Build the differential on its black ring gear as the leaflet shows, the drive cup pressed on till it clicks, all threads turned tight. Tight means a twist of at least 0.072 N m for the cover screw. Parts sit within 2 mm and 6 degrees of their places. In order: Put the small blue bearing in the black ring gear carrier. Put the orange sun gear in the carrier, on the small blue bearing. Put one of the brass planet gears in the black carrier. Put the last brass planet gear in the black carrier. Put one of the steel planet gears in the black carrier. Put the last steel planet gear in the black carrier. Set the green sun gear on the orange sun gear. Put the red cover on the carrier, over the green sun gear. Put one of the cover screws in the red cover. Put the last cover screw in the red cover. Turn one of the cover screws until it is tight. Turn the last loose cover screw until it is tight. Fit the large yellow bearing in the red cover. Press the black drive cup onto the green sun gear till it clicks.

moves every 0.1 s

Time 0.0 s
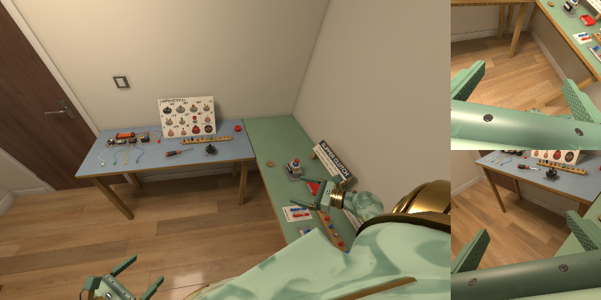C545 R574649342426540553556495583110e600600247 L442655277545551573588491453110e422603168

hold
hold
B503500500
B506501499
B510502498
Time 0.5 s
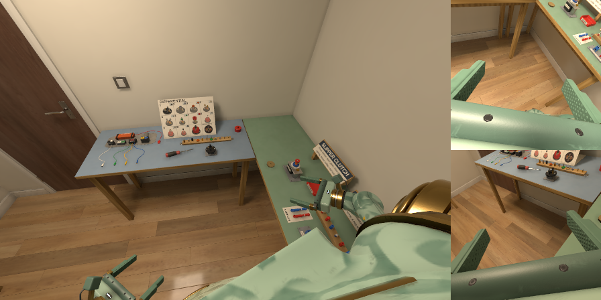C545 R573649342426540553556495583110e600600247 L442655277545551573588492453110e422603168

B512502498
B515502498
B518502497
B521503497
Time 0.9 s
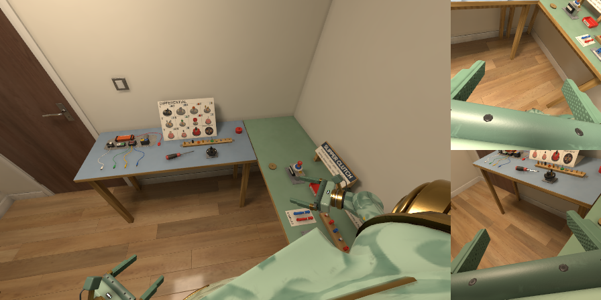C545 R574649342426540553556495583110e600600248 L442655277545551573588492453110e422603169

B523503496
B526504496
B528504496
B531504495
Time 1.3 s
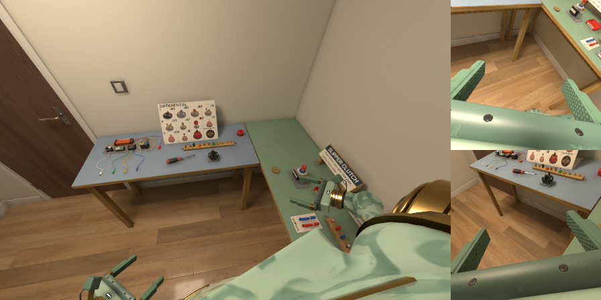C545 R574649342426540553556495583110e600600247 L442655277545551573588492453110e422603169

B532504495
B534505495
B536505495
B538505494
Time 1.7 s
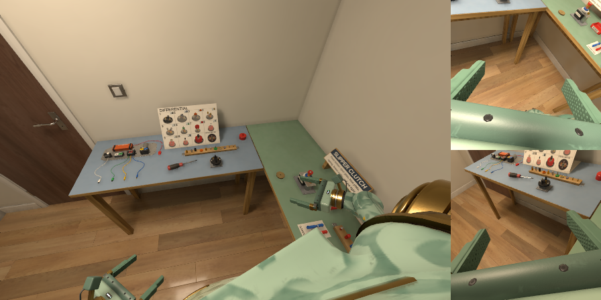C545 R574649342426540553556495583110e601600246 L442655277545551573588492453110e423603167

B539505494
B539506493
B540506493
B541505494
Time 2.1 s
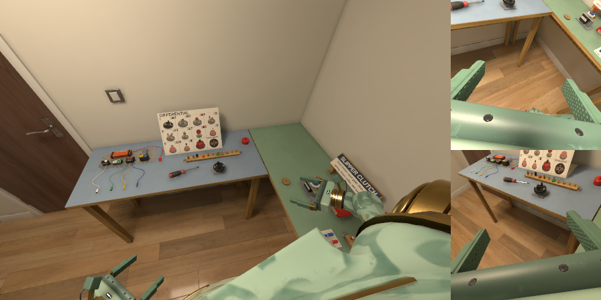C545 R574649342426540553556495583110e601600246 L442655277545551573588492453110e423603167

B541505494
B541506494
B542506493
B541505493
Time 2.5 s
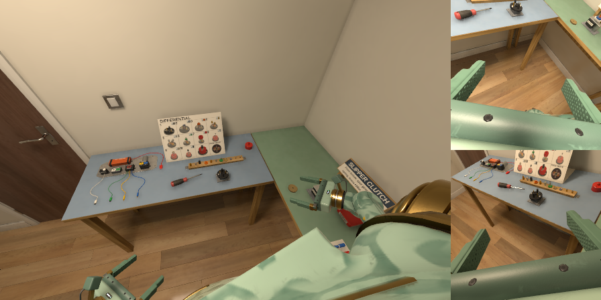C545 R574649342426540553556495583110e601600246 L442655277545551573588492453110e423603166

B540505494
B539506494
B539506494
B537505494
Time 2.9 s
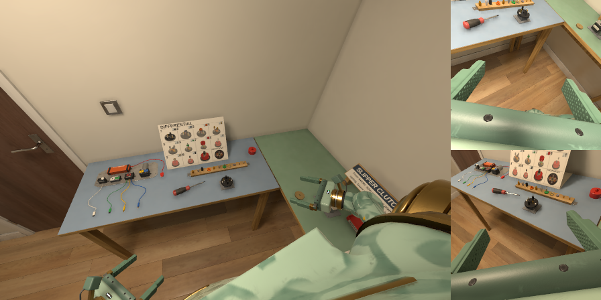C545 R574649342426540553556495583110e599600247 L442655277545551573588492453110e422603168

B535505495
B534505495
B532504495
B530504495
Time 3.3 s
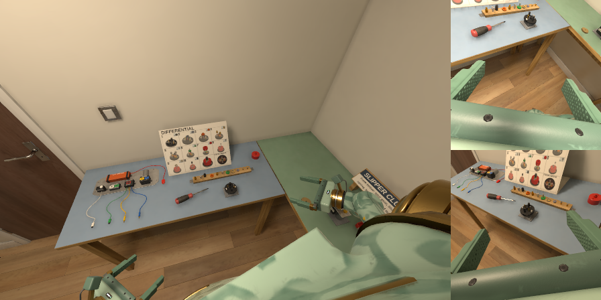C545 R574649342426541553556495583110e601600246 L442655277545551573588491453110e423603167

B527504496
B525503496
B523503496
B521503497
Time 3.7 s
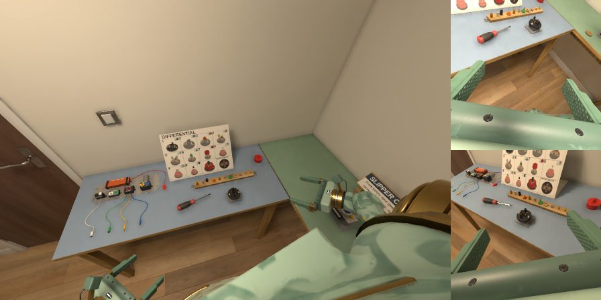C545 R574649342426540553556495583110e600600247 L442655277545551573588491453110e422603168

B517503498
B514502498
B511501498
B509501498
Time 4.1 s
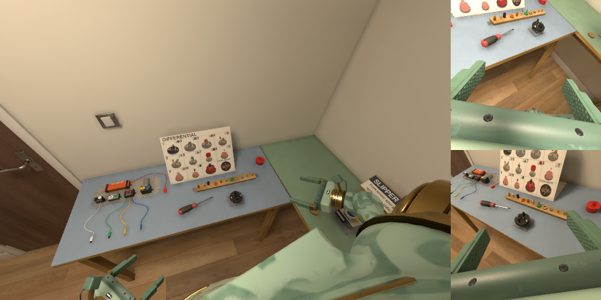C545 R574649342426541553556495583110e600600247 L442655277545551573588491453110e422603168

B505501499
hold
hold
hold
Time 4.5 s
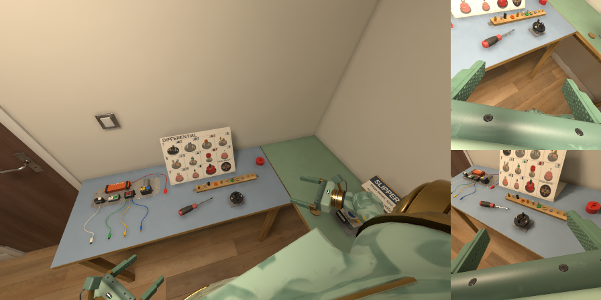C545 R574649342426540553556495583110e600600247 L442655277545551573588491453110e422603169

hold
hold
hold
hold
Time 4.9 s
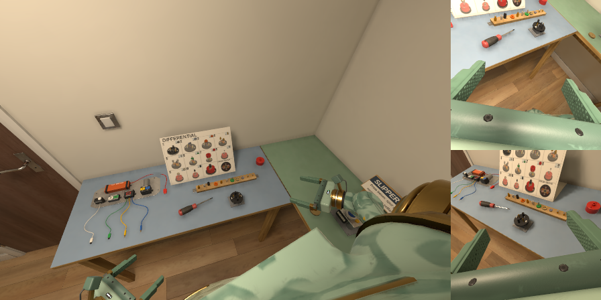C545 R574649342426540553556495583110e600600247 L442655277545551573588491453110e422603168

hold
hold
R496500501502498498500
R489499502505493495500
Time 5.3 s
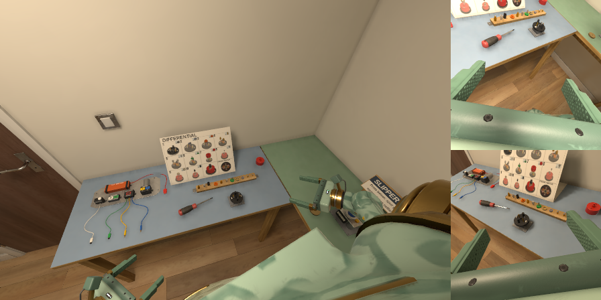C545 R572649343425541552554492584110e599600247 L442655277545551573588492453110e422603168

R481498504509488492500
R473498505514484488500
R467498506518479485500e499502515
R461496505523474482500e500501519
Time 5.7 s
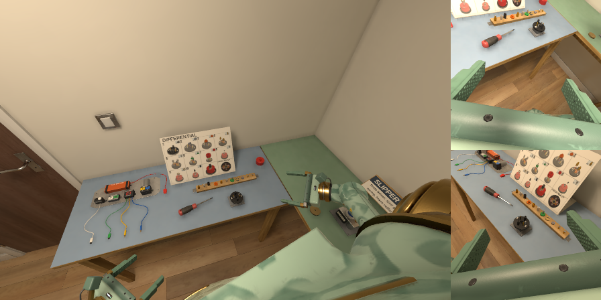C545 R560648345421545541526465590110e598601252 L442655277545551573588492453110e422603169

R458495505527469480500e499501522
R455494505532465478500e496502525
R455493505536461476500e496501528
R456492504540457475500e496499530
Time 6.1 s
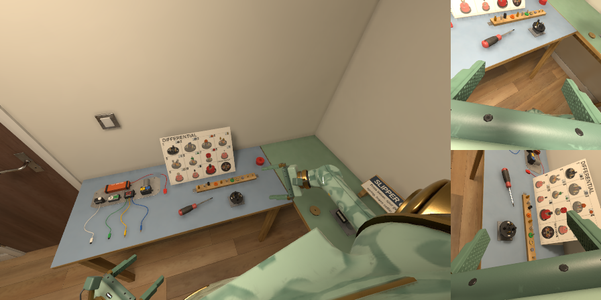C545 R541646347420556522465427559110e597602262 L442655277545551573588492453110e422603168

R459491504544453475500e496498531
R462489505547450475500e496496532
R466488506548448474500e496494533
R471487508549446473500e496492533
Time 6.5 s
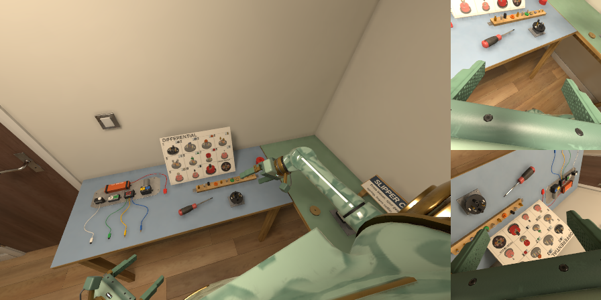C545 R528642349431571512428435476110e595601276 L442655277545551573588492453110e422603168

R476485510549445473500e496490532
R480482512549444472500e496488531
R484479514547444471500
R487476516545445470500
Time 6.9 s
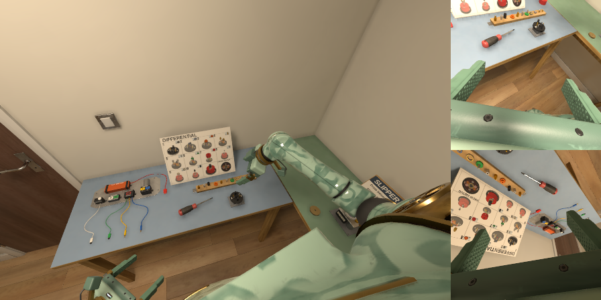C545 R519635354452586520471507405110e594596289 L442655277545551573588491453110e422603168

R490474517543447469500
R492472516541450468500
R494469516538454468500
R495468515535458468500
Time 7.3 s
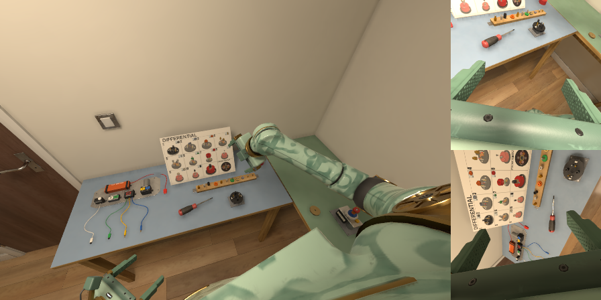C545 R515621362471583547562554443110e593589300 L442655277545551573588491453110e422603168

R496469513532462468500
R496470511528467470500
R497471509525472472500
R497474507522477475500
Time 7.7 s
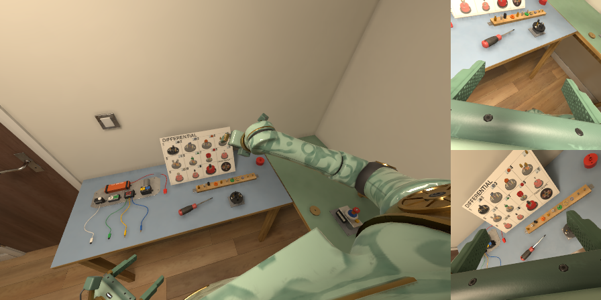C545 R514610366478573565594534494110e593583306 L442655277545551573588491453110e422603168

R498477505519481478500
R499481503515485482500
R499485502512489486500
R499490501508493491500
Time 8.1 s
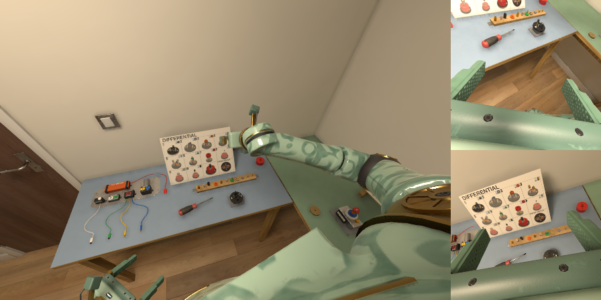C545 R513602368480561577597503523110e594579309 L442655277545551573588491453110e422603168

R499495501504497496500
R500498500501499499500
hold
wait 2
R500501500 L500501500
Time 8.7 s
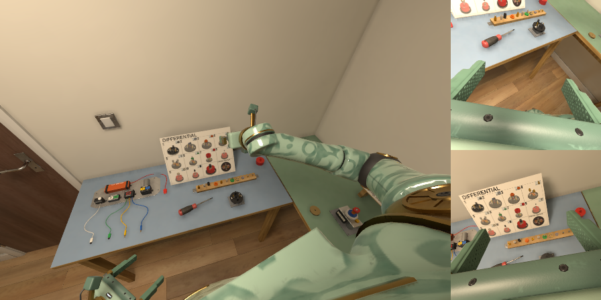C545 R513601368480560577597500525110e594578310 L442655277545551573588491453110e422603168

R500504500e500503501 L500503500e496502500
R500507500e500507501 L500507500e493505500
R500510500e500510501 L500510500e492509500
R500513500e500513501 L500514499e493512500
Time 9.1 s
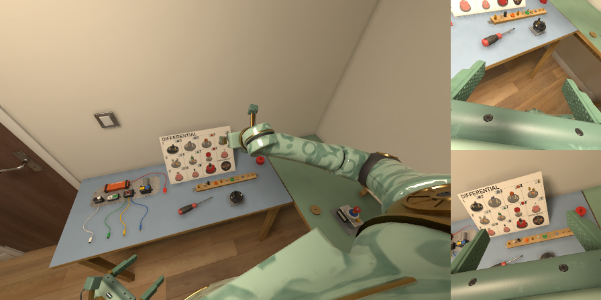C545 R513601368480560577597500525110e594579310 L442655277545551573588492453110e420603169

R500518500e500516501 L500517499e493515500
R500521500e500519501 L500520500e494518501
R500523500e500520501 L500523500e494519502
R501525500e501521500 L500526500e495520503
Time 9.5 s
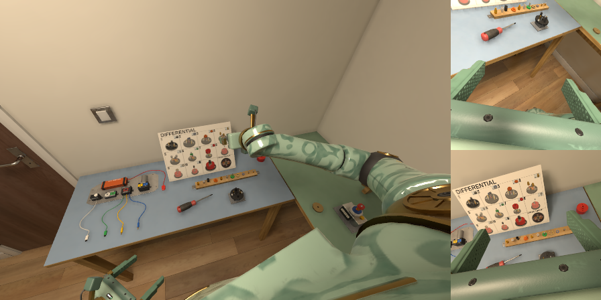C545 R513602368480560577597500525110e594578310 L442656277545551573588491453110e417601169

R501524500e501521500 L500524500e496520502
R500523499e500521501 L500523500e496520501
R500521499e500521501 L500521499e496520500
R500522500e500522501 L500522499e496520501
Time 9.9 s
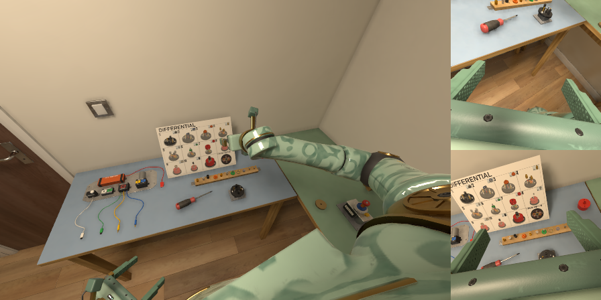C545 R513603367480560577597500525110e595577310 L442657276545551573588491453110e416600169

R500522500e500521501 L500522500e497520501
R500520500e499520502 L500520500e497520501
R500520500e500521502 L500520500e497520500
R500522500e500522501 L500521500e497520501
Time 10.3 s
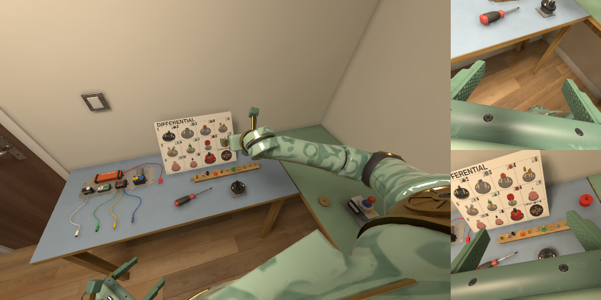C545 R514603367480560577597500525110e595577310 L443657275545551573588491453110e415600169

R500521500e500521501 L500521500e497520501
R500521500e500521501 L500522500e497519501
R500521499e500521502 L500521499e497519501
R500520499e500521502 L500520499e497519500
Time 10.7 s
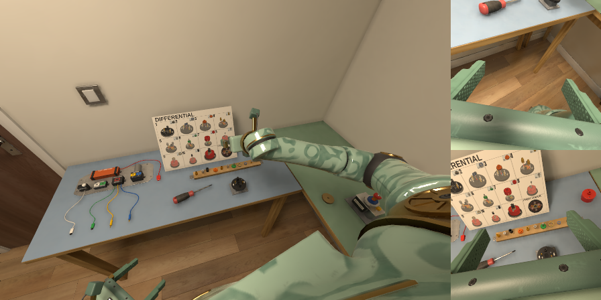C545 R514603366480560577597500525110e596577309 L443657275545551573588491453110e414599168

R500520500e500521502 L500520499e497520500
R500521500e500522502 L500522500e497520501
R500521500e500521502 L500521500e497520502
R500521500e500521502 L500520500e497519501
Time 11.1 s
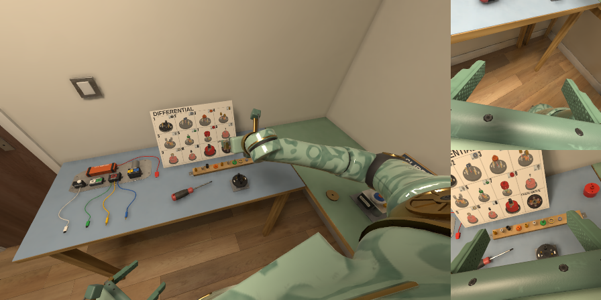C545 R515603365480560577597500525110e596578309 L444657273545551573588491453110e413599167

R500522500e500521502 L500521500e497520501
R500522500e500522502 L500521500e497520501
R500522500e500522502 L500522500e497520501
R501521500e500521502 L500521500e497519501
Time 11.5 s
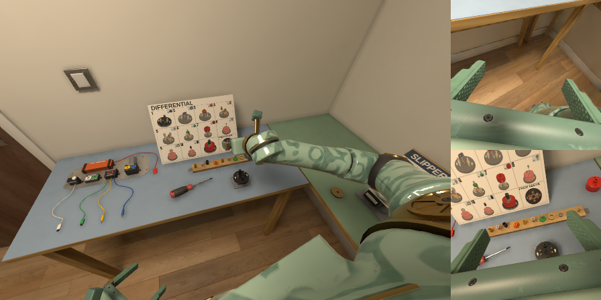C545 R516603363480560577597500525110e597577308 L445657272545551573588491453110e413598166

R500521499e500521502 L500522499e497519502
R500520499e500521503 L501520499e497519501
R500521500e500521503 L500520500e497520501
R500523500e500522503 L500522500e497520502
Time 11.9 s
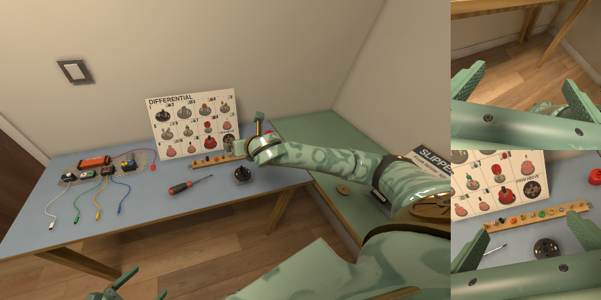C545 R517603361480560577597500525110e599577307 L446657269545551573588491453110e413597164

R500522500e499522503 L500522500e496520502
R500522500500500499500e500522503 L500523500e496520502
R500521500e500522503 L500521500e497519502
R500520500e500521503 L500520500e497518502
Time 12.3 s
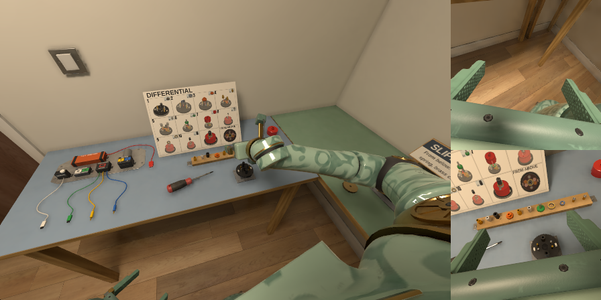C545 R518603359480560577597500525110e600578306 L447657267545551573588491453110e412597163

R500520500e501520503 L500520500e496518502
R500520500e501520503 L500521500e496518502
R500520500e501520503 L500520500e496518502
R501519500e501520503 L500519500e496518502
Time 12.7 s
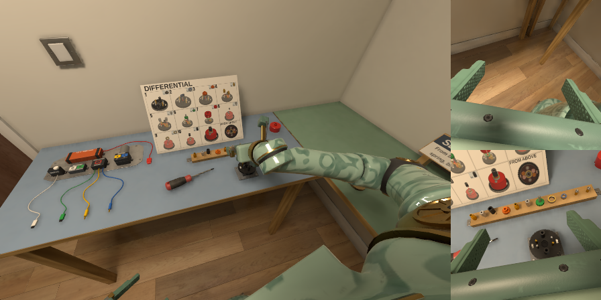C545 R519603356480560577597500525110e601577304 L448657264545551573588491453110e412596161

R500518500e501520503 L500519500e496518501
R500517499e500520504 L500517499e495517501
R500514500e500519505 L500514499e495516500
R500510500e500514503 L500510500e496512500
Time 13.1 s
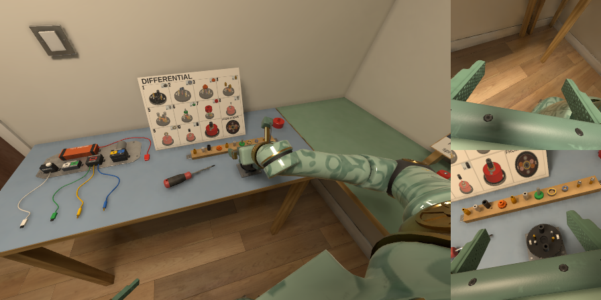C545 R521601353480561577597500525110e603577303 L450655261545551573588491453110e412594158

R500506500e501508501 L501506501e497507502
Re501503500 L500503500e497502502
hold
hold
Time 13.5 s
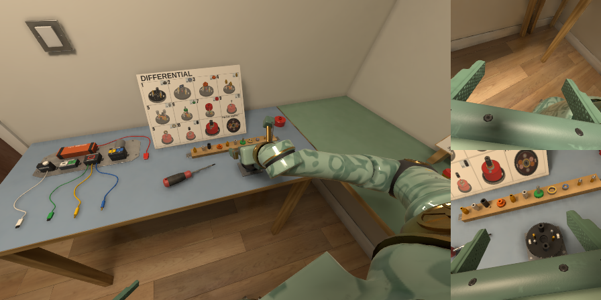C545 R521600351480560577597500525110e604575302 L450654260545551573588491453110e411592157

R501501501
R505504508
R511508518500500501460
R517512529501500501460
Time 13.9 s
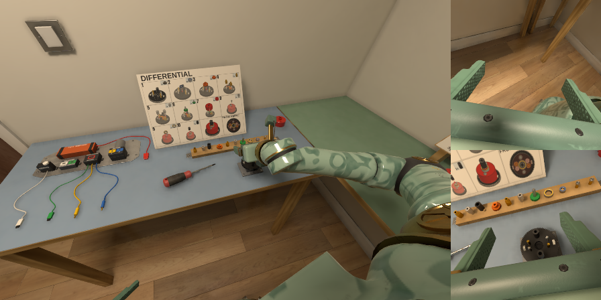C545 R524602357480560577597500525077e606573301 L450654260545551573588491453110e411592157

R522515537501499500460
R524517541501499500460
R524517542501499501470
R523518540
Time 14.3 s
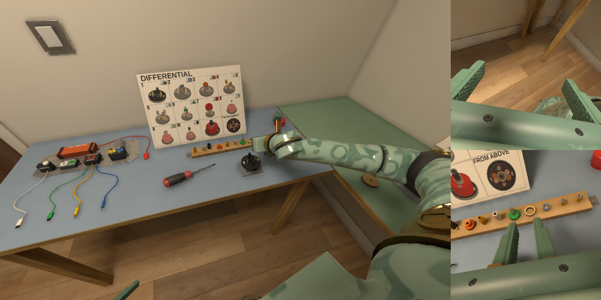C545 R534610374479559578597500526022e610567301 L450654260545551573588491453110e411592157

R521517536
R515515526501499500500
R510512516
R505507507
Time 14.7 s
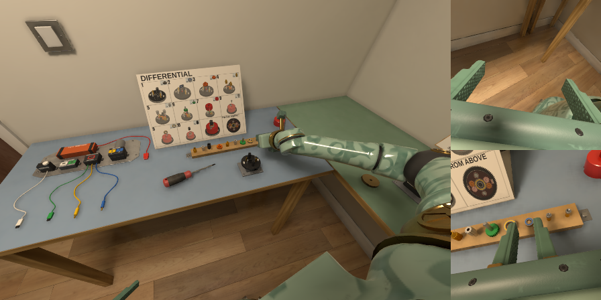C545 R540616384478559578596500527022e610567301 L450654260545551573588491453110e411592157

hold
hold
R499506505
R498511510
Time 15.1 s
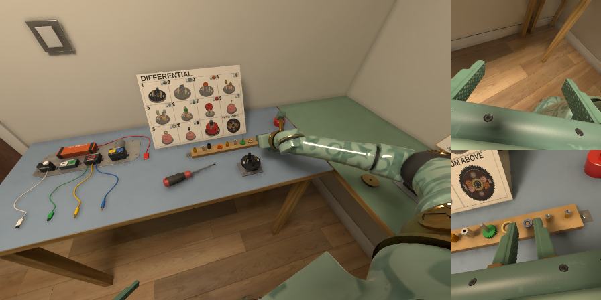C545 R540617385478558578596500527022e610568301 L450654260545551573588491453110e411592158

R497513513
R496511512
R497509510
R498507507
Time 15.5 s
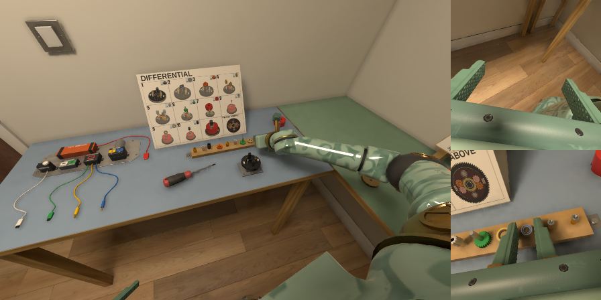C545 R539622390478559578596500527022e605572303 L450654260545551573588491453110e411592157

R499503504
R499501502
hold
hold
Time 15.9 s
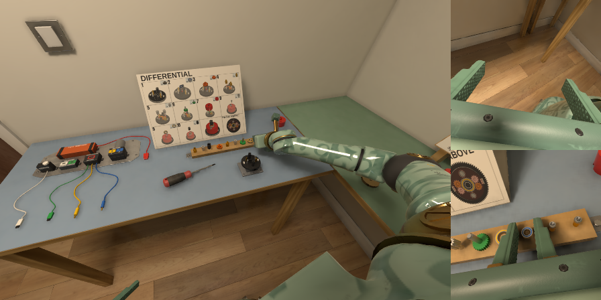C545 R538623391478558578596500527022e604572303 L450654260545551573588491453110e411592157

R501500500500501500490
hold
hold
hold
R500494499
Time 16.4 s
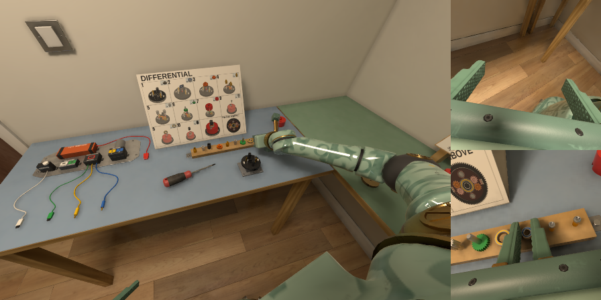C545 R539623391479559578597500526015e604573303 L450654260545551573588491453110e411592158

R500486499
R499473496
R497464491
R494459482
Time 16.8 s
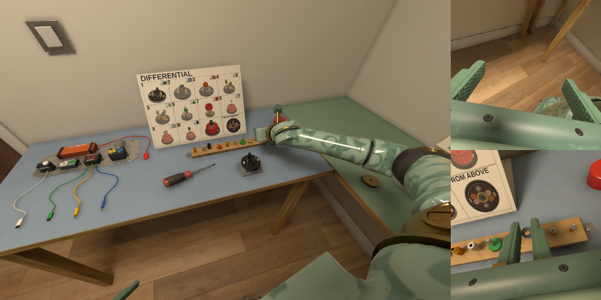C545 R538613390479558578597500526015e607568304 L450654260545551573588491453110e411592157

R490460472500499500500
R487468462
R486477455
R485490452
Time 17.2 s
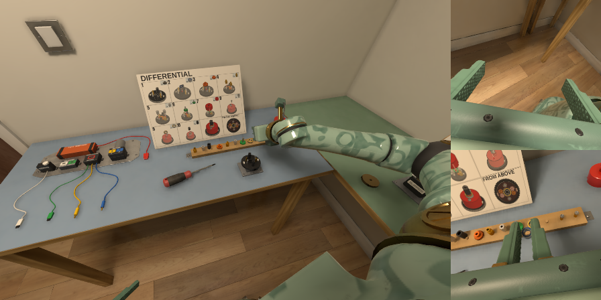C545 R532598372478558578596500527015e611562303 L450654260545551573588491453110e411592158

R484501452
R485516457
R488526465
R492528479
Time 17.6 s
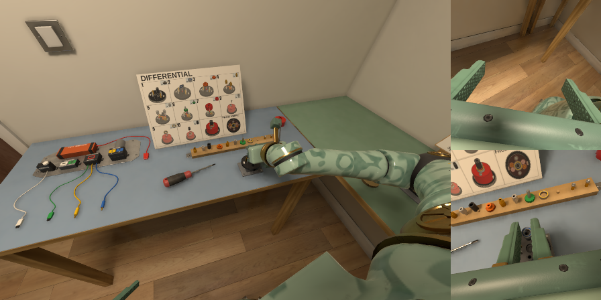C545 R527605356478558578596500527015e610568300 L450654260545551573588491453110e411592158

R496522491
R499513497
hold
hold
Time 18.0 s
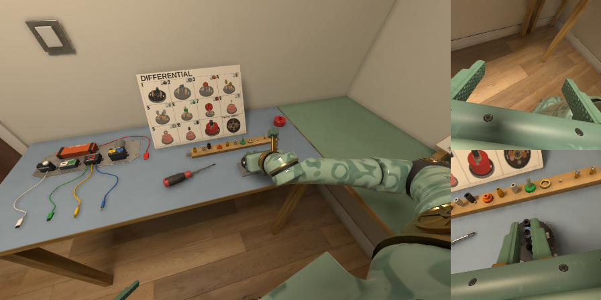C545 R526610354478558578596500527015e609572299 L450654260545551573588491453110e411592158

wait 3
R500501500
R500502500
R500503499
R500502499
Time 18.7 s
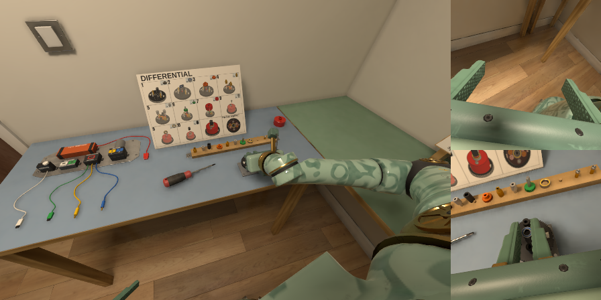C545 R526611354478558578596500527015e609572299 L450654260545551573588491453110e411592157

R500503500
R500504500
hold
hold
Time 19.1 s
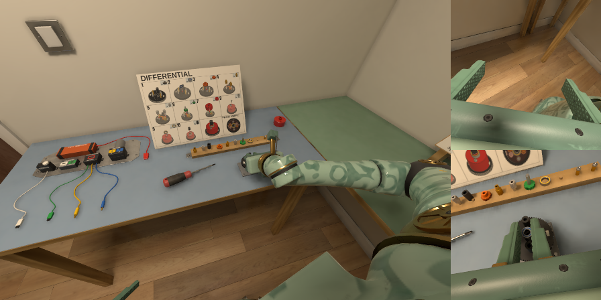C545 R526612354478558578596500527015e609572299 L450654260545551573588491453110e411592157

hold
R501500500500500500507
hold
hold
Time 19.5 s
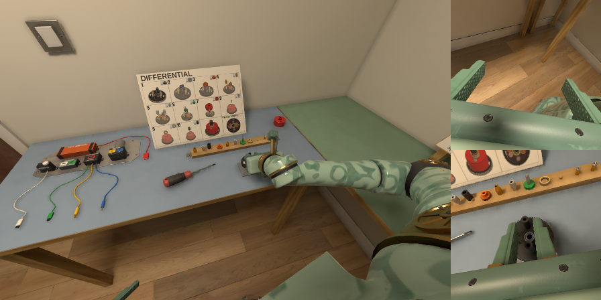C545 R526613354478558578596500527022e609572298 L450654260545551573588491453110e411592157

hold
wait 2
R500495500
R500491500499500500500
R500493500493500498500
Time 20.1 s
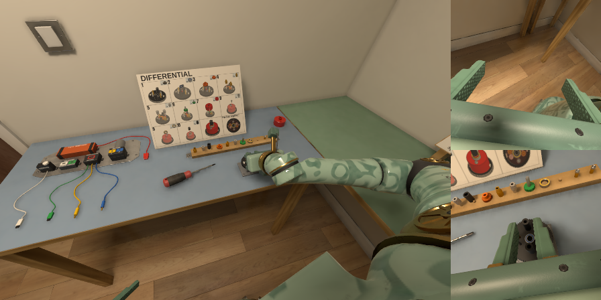C545 R526611355478559578596500527022e609571299 L450654260545551573588491453110e411592157

R499496500487500496500
R499498500484500495500
R500498499483500495478
R501498498482500495500
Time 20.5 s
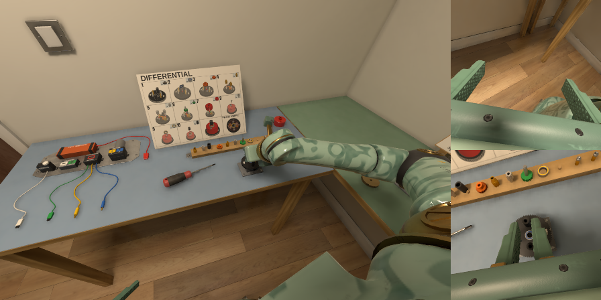C545 R526610355483575564596500526017e606569303 L450654260545551573588491453110e411592157

R500499497481500495500
R500499497481500495500
R500500497481500495500
R500501497481500495500
